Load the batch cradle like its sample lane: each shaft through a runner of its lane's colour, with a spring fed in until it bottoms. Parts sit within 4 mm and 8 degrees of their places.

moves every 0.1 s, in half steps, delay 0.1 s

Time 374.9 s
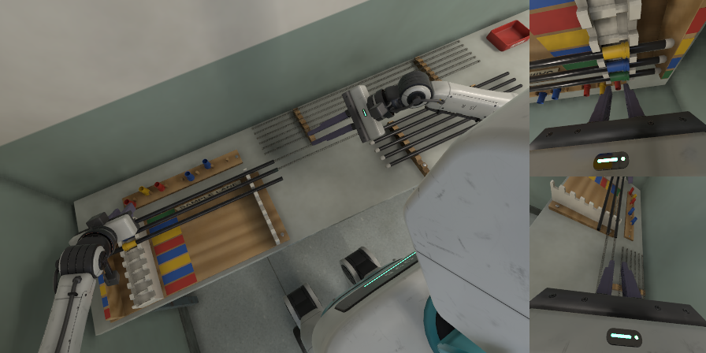C568 R522667348422562497464459584017e647627322 L386675300475577559408500461028e419604189

R604502568517500504500
R601502564515500503500
R597500564514500504500
R579510552512500503500
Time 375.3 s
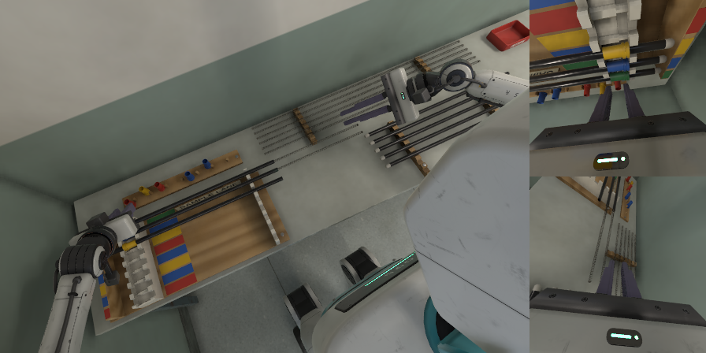C568 R545667363420560505466448579017e659618313 L386675300475577559408500461028e419604189

R552524537511500502500
R523540520506500502500
R495550504
R482548495e490518508
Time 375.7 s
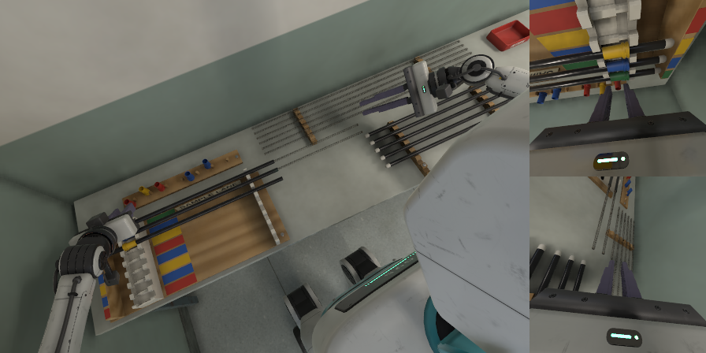C568 R555673370419558508467443575017e659619312 L386675300475577559408500460028e419604189

R486536496e490514508 Le501492503
R492520497
hold
hold
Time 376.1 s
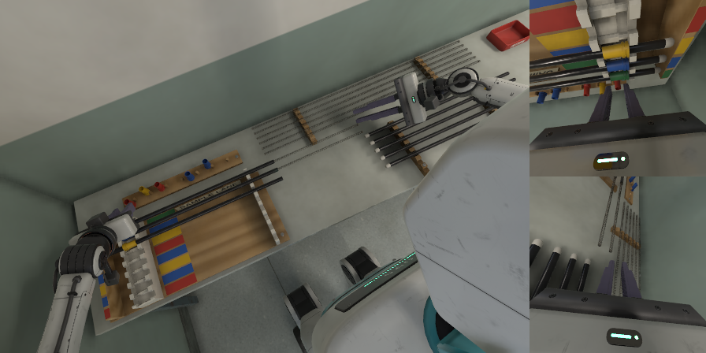C568 R552680369419558509467443575017e658621313 L386675300475577559408500461028e419603189

hold
hold
hold
R484508502502500501497 L496512507500498500500
R471518505 L494524513
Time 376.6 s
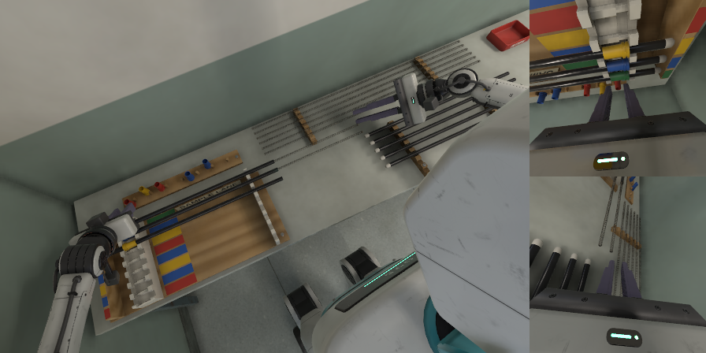C568 R551680369419558509467442575017e657622313 L385676300474577559408500460028e419604190

R471522505 L493530517
R476518504 L492528516502500501500
R479514503501500498500 L493526514
R482512502 L494522513
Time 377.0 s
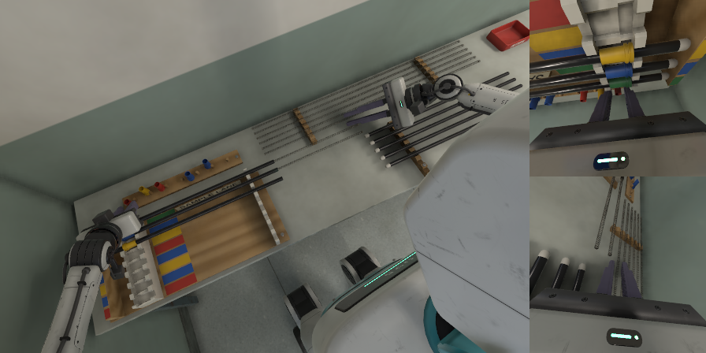C568 R545684370419558509467442575017e653627315 L384682304474576559408500460028e418605195

R490508501 L496516509
R497502501 L497514508
hold
hold
